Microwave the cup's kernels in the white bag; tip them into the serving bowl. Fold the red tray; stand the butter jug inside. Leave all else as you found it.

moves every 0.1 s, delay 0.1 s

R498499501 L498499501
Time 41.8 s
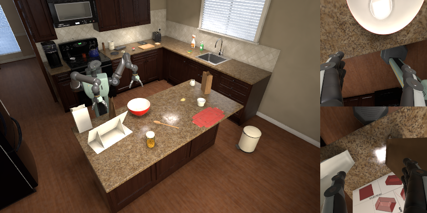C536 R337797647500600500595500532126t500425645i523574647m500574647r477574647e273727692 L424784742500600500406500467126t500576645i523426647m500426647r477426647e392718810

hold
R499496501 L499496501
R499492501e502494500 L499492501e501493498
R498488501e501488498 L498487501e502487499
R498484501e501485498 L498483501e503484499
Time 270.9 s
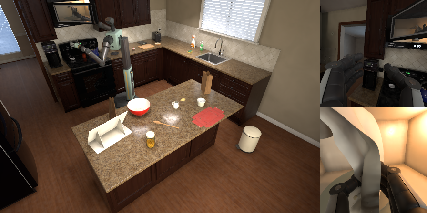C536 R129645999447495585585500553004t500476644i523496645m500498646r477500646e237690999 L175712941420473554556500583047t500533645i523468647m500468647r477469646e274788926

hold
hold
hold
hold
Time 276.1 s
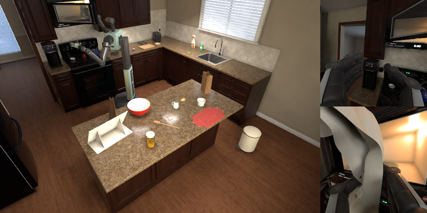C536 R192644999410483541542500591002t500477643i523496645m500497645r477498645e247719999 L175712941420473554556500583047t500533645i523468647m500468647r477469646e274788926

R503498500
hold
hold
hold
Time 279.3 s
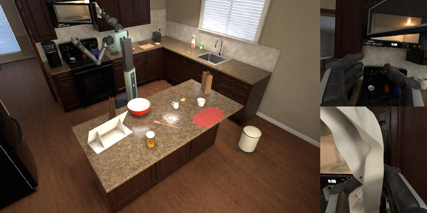C536 R238646999427483566567500574002t500478643i523496645m500497646r477498645e311708999 L168710981443473577580500559045t500532645i523470647m500470647r477471646e256787934

R501546519500489500500e496574494 L499477527501506501500t500498500i500502500m500502500r500502500
R502537514500491500500 L500480521501505501500t500491498i500505499m500505499r500505499
R503527508500494501500 L500485513501504500500t500499500i500501500m500501500r500501500
R503519504500496501500 L501488507501503500500i500501500m500501500r500501500
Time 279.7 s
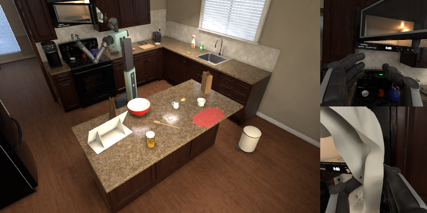C536 R237664999418483554555500584002t500478643i523496645m500497646r477498645e310738999 L167702991449471581585500553039t500529645i523472647m500472647r477472647e247782935

R503515503500496500500 L502489506501502501500i500499500r500499500
R502516505500496500500 L501490509501503501500
R501519507500497501500t500511497 L500490511501503500500
R501521508500498500500 L499490512501503500500
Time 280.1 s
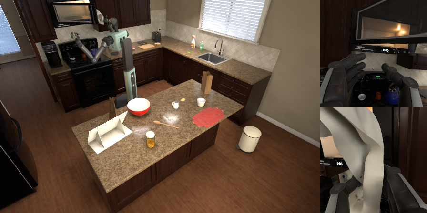C536 R238674999413483546547499588002t500478643i523496645m500497646r477498645e296759999 L167696995454470584588500548036t500528645i523474646m500474647r477474646e242779936

R501523508499498499500 L500488512501503501500
R502522508499498500500 L502487512500503501500
R503521506499498500500r500494498 L502487512500503501500
R502516502500498499500 L501483515501504501500
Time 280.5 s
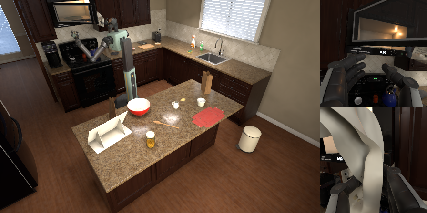C536 R237684999411483543543500590002t500478644i523496645m500497646r477498645e278765999 L166692999458469585590500544036t500528645i523473646m500474647r477473646e238776937

Rt500511496 L500478523502506501500
L500481522501505500500
R503499503
hold
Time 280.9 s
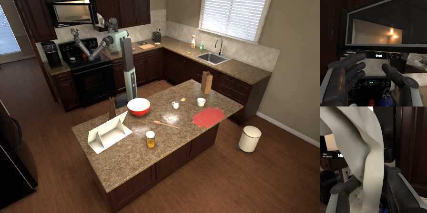C536 R237688999410484541542499591002t500478644i523497645m500497646r477497645e274762999 L165685999465467588593500537036t500528645i523473646m500474647r477473646e231770940

hold
hold
hold
hold
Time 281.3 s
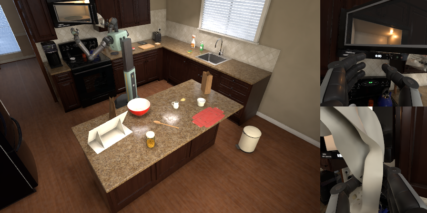C536 R237688999410484541542499591002t500478644i523497645m500497646r477497646e274762999 L165684999465467588593499537036t500528645i523473646m500474647r477473646e231770940

R504499501 L501499502
hold
hold
R504498500
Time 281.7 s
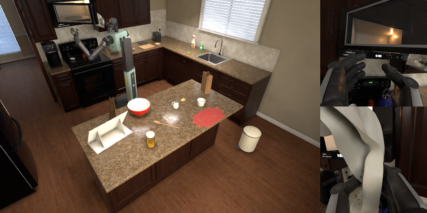C536 R237688999410484541542500591002t500478644i523497645m500497646r477497645e274763999 L165685999465467588593499537036t500528645i523473646m500474647r477473646e231770941

hold
hold
hold
hold
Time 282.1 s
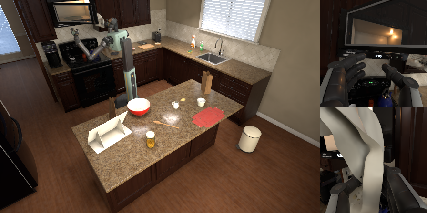C536 R237688999410484541542499591002t500478644i523497645m500497646r477497645e274763999 L165684999465467588593499537036t500528645i523473646m500474647r477473646e231770940

hold
hold
hold
hold
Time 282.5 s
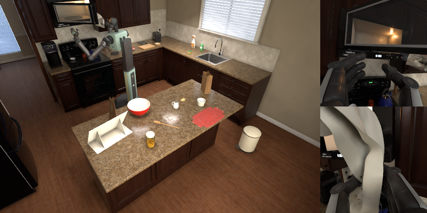C536 R237688999410484541542500591002t500478644i523497645m500497646r477497645e274763999 L165685999465467588593499537036t500528645i523473646m500474647r477473646e231770940

hold
hold
hold
hold
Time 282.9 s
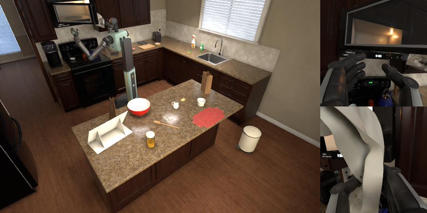C536 R237688999410484541542500591002t500478644i523497645m500497646r477497645e274763999 L165684999465467588593499537036t500528645i523473646m500474647r477473646e231770940

hold
hold
hold
hold
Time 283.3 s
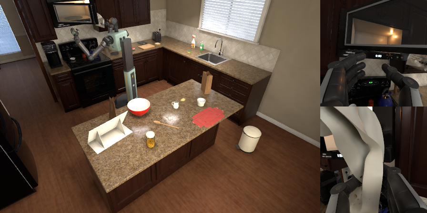C536 R237688999410484541542500591002t500478644i523497645m500497646r477497645e274763999 L165684999465467588593499537036t500528645i523473646m500474647r477473646e231770941

hold
hold
hold
hold
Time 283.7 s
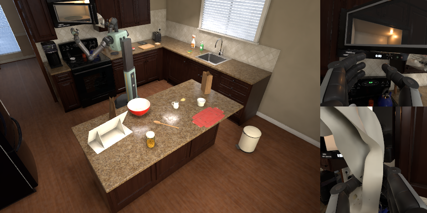C536 R237688999410484541542500591002t500478644i523497645m500497646r477497645e274763999 L165684999465467588593499537036t500528645i523473646m500474647r477473646e231770941

hold
hold
hold
hold
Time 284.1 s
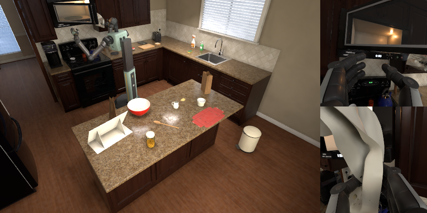C536 R237688999410484541542500591002t500478644i523497645m500497646r477497645e274763999 L165684999465467588593499537036t500528645i523473646m500474647r477473646e231770941

hold
hold
hold
hold
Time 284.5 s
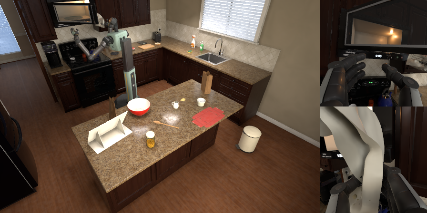C536 R237688999410484541542500591002t500478644i523497645m500497646r477497645e274763999 L165684999465467588593499537036t500528645i523473646m500474647r477473646e231770941

hold
hold
hold
hold
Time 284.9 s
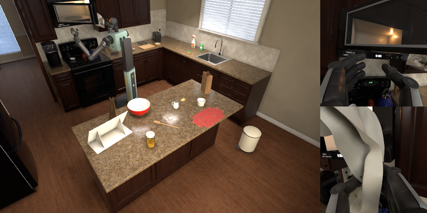C536 R237688999410484541542500591002t500478644i523496645m500497646r477497645e274763999 L165684999465467588593499537036t500528645i523473646m500474647r477473646e231770940

hold
hold
hold
hold
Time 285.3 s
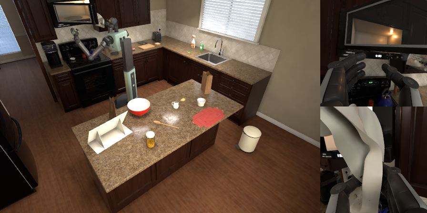C536 R237688999410484541542500591002t500478644i523496645m500497646r477497645e274763999 L165684999465467588593499537036t500528645i523473646m500474647r477473646e231770940

hold
hold
hold
hold
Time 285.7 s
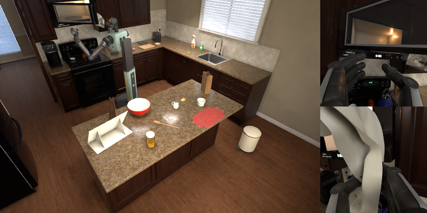C536 R237688999410484541542500591002t500478644i523496645m500497646r477497645e274763999 L165684999465467588593499537036t500528645i523473646m500474647r477473646e231770941

hold
hold
hold
hold
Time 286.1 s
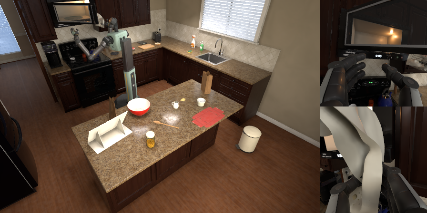C536 R237688999410484541542500591002t500478644i523496645m500497646r477497645e274763999 L165684999465467588593499537036t500528645i523473646m500474647r477473646e231770941

hold
hold
hold
hold
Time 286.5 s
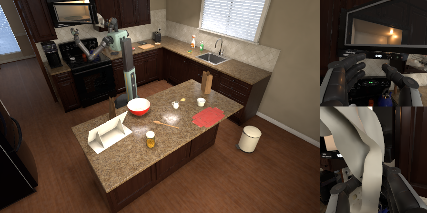C536 R237688999410484541542500591002t500478644i523496645m500497646r477497645e274763999 L165684999465467588593499537036t500528645i523473646m500474647r477473646e231770941

hold
hold
hold
hold
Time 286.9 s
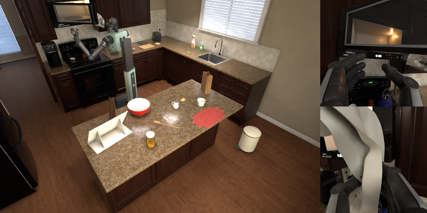C536 R237688999410484541542500591002t500478644i523496645m500497646r477497645e274763999 L165684999465467588593499537036t500528645i523473646m500474647r477473646e231770941

hold
hold
hold
hold
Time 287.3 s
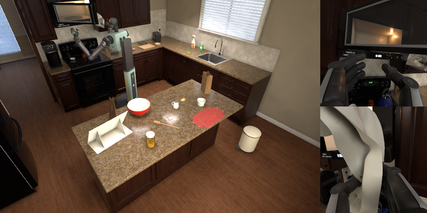C536 R237688999410484541542500591002t500478644i523496645m500497646r477497645e274763999 L165684999465467588593499537036t500528645i523473646m500474647r477473646e231770941

hold
hold
hold
hold
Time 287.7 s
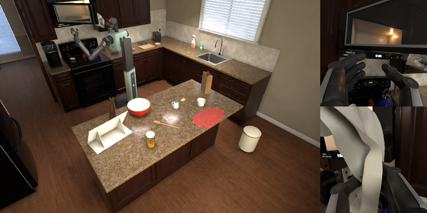C536 R237688999410484541542500591002t500478644i523496645m500497646r477497645e274763999 L165684999465467588593499537036t500528645i523473646m500474647r477473646e231770941

hold
hold
hold
hold
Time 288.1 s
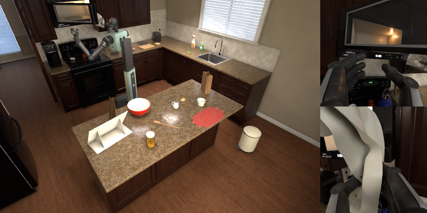C536 R237688999410484541542500591002t500478644i523496645m500497646r477497645e274763999 L165684999465467588593499537036t500528645i523473646m500474647r477473646e231770941

hold
hold
hold
hold
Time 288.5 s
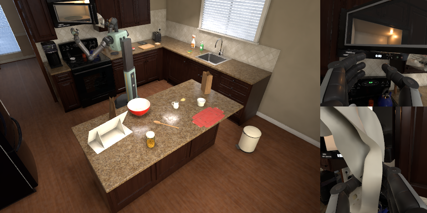C536 R237688999410484541542500591002t500478644i523496645m500497646r477497645e274763999 L165684999465467588593499537036t500528645i523473646m500474647r477473646e231770941

hold
Rr500495497
hold
hold
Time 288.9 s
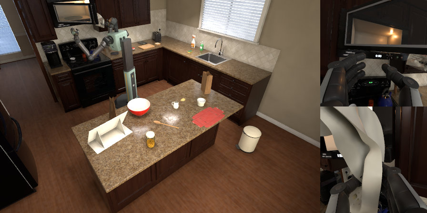C536 R237688999410484541542500591002t500478644i523496645m500497646r477497645e274763999 L165684999465467588593499537036t500528645i523473646m500474647r477473646e231770941

hold
hold
hold
hold
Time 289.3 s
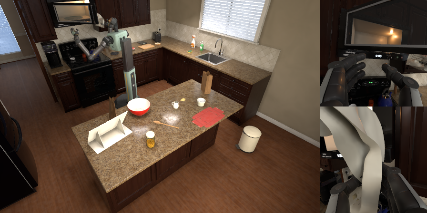C536 R237688999410484541542500591002t500478644i523496645m500497646r477497645e274763999 L165684999465467588593499537036t500528645i523473646m500474647r477473646e231770941

hold
hold
hold
hold
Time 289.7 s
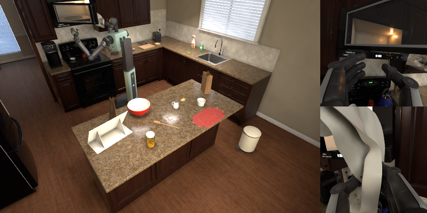C536 R237688999410484541542500591002t500478644i523496645m500497646r477497645e274763999 L165684999465467588593499537036t500528645i523473646m500474647r477473646e231770941

hold
hold
hold
hold
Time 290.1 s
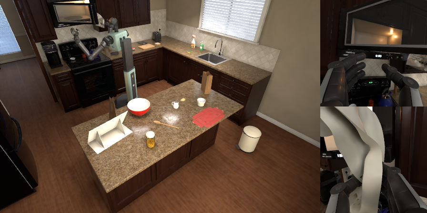C536 R237688999410484541542500591002t500478644i523496645m500497646r477497645e274763999 L165684999465467588593499537036t500528645i523473646m500474647r477473646e231770941

hold
hold
hold
hold
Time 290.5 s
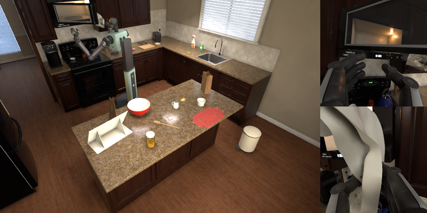C536 R237688999410484541542500591002t500478644i523496645m500497646r477497645e274763999 L165684999465467588593499537036t500528645i523473646m500474647r477473646e231770941

hold
hold
hold
hold
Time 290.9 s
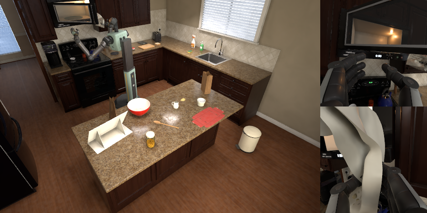C536 R237688999410484541542500591002t500478644i523496645m500497646r477497645e274763999 L165684999465467588593499537036t500528645i523473646m500474647r477473646e231770941

hold
hold
hold
hold
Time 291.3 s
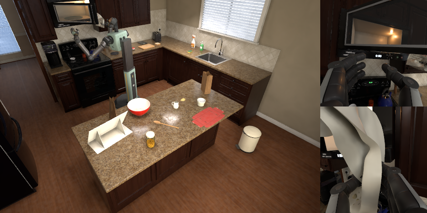C536 R237688999410484541542500591002t500478644i523496645m500497646r477497645e274763999 L165684999465467588593499537036t500528645i523473646m500474647r477473646e231770941

hold
hold
hold
hold
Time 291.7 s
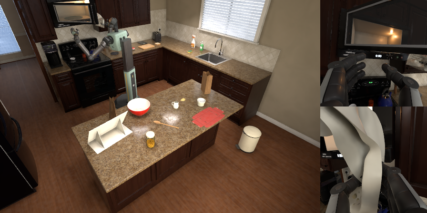C536 R237688999410484541542500591002t500478644i523496645m500497646r477497645e274763999 L165684999465467588593499537036t500528645i523473646m500474647r477473646e231770941

hold
hold
hold
hold
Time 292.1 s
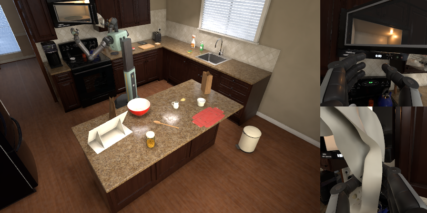C536 R237688999410484541542500591002t500478644i523496645m500497646r477497645e274763999 L165684999465467588593499537036t500528645i523473646m500474647r477473646e231770941

hold
hold
hold
hold
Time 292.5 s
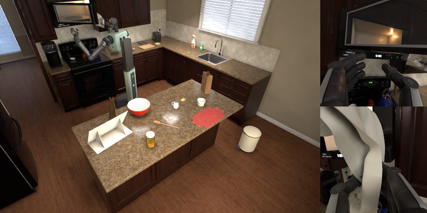C536 R237688999410484541542500591002t500478644i523496645m500497646r477497645e274763999 L165684999465467588593499537036t500528645i523473646m500474647r477473646e231770941

hold
hold
hold
hold
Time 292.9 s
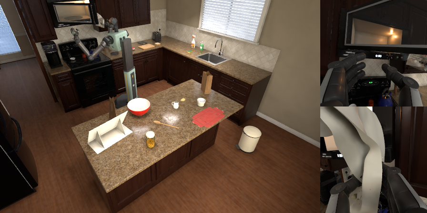C536 R237688999410484541542500591002t500478644i523496645m500497646r477497645e274763999 L165684999465467588593499537036t500528645i523473646m500474647r477473646e231770941

hold
hold
hold
hold
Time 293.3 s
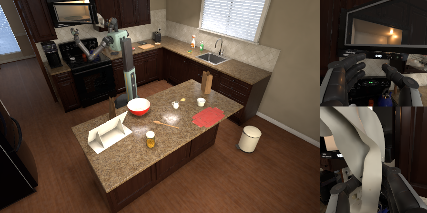C536 R237688999410484541542500591002t500478644i523496645m500497646r477497645e274763999 L165684999465467588593499537036t500528645i523473646m500474647r477473646e231770941

hold
hold
hold
hold
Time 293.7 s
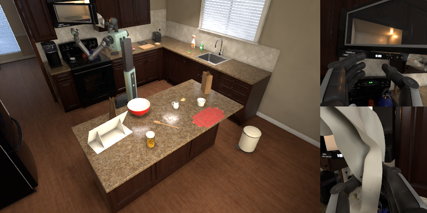C536 R237688999410484541542500591002t500478644i523496645m500497646r477497645e274763999 L165684999465467588593499537036t500528645i523473646m500474647r477473646e231770941

hold
hold
hold
hold
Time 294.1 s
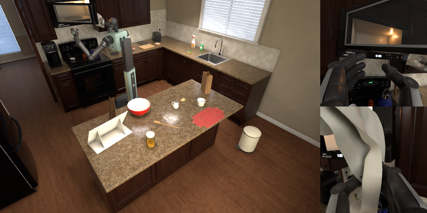C536 R237688999410484541542500591002t500478644i523496645m500497645r477497645e274763999 L165684999465467588593499537036t500528645i523473646m500474647r477473646e231770941

hold
hold
hold
hold
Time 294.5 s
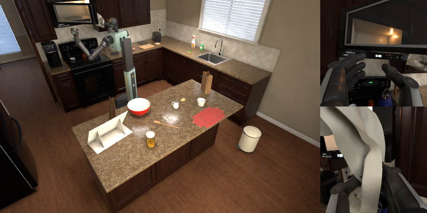C536 R237688999410484541542500591002t500478644i523496645m500497645r477497645e274763999 L165684999465467588593499537036t500528645i523473646m500474647r477473646e231770941

hold
hold
hold
hold
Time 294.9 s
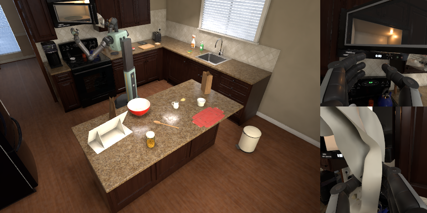C536 R237688999410484541542500591002t500478644i523496645m500497645r477497645e274763999 L165684999465467588593499537036t500528645i523473646m500474647r477473646e231770941

hold
hold
hold
hold
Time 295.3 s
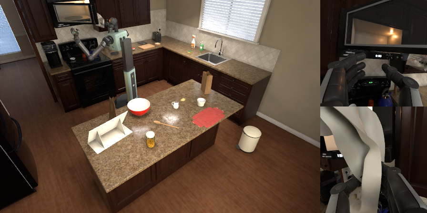C536 R237688999410484541542500591002t500478644i523496645m500497645r477497645e274763999 L165684999465467588593499537036t500528645i523473646m500474647r477473646e231770941

hold
hold
hold
hold
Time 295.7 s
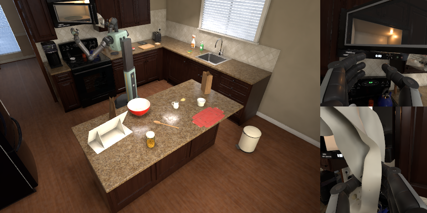C536 R237688999410484541542500591002t500478644i523496645m500497645r477497645e274763999 L165684999465467588593499537036t500528645i523473646m500474647r477473646e231770941

hold
hold
hold
hold
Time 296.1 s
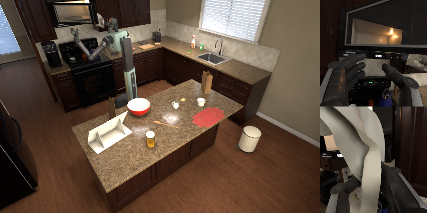C536 R237688999410484541542500591002t500478644i523496645m500497645r477497645e274763999 L165684999465467588593499537036t500528645i523473646m500474647r477473646e231770941

hold
hold
hold
hold
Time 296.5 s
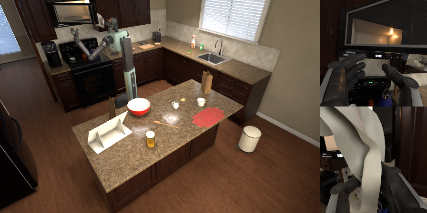C536 R237688999410484541542500591002t500478644i523496645m500497645r477497645e274763999 L165684999465467588593499537036t500528645i523473646m500474647r477473646e231770941

hold
hold
hold
hold
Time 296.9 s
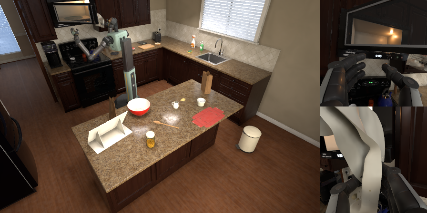C536 R237688999410484541542500591002t500478644i523496645m500497645r477497645e274763999 L165684999465467588593499537036t500528645i523473646m500474647r477473646e231770941

hold
hold
hold
hold
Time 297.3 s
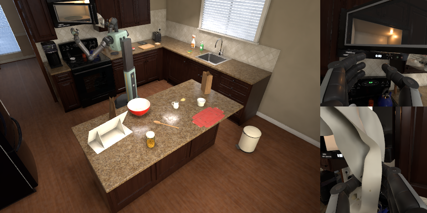C536 R237688999410484541542500591002t500478644i523496645m500497645r477497645e274763999 L165684999465467588593499537036t500528645i523473646m500474647r477473646e231770941

hold
hold
hold
hold
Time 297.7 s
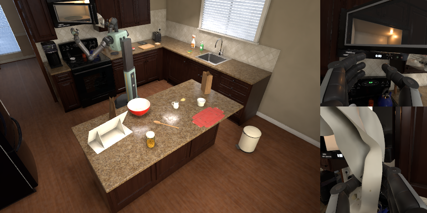C536 R237688999410484541542500591002t500478644i523496645m500497645r477497645e274763999 L165684999465467588593499537036t500528645i523473646m500474647r477473646e231770941

hold
hold
hold
hold
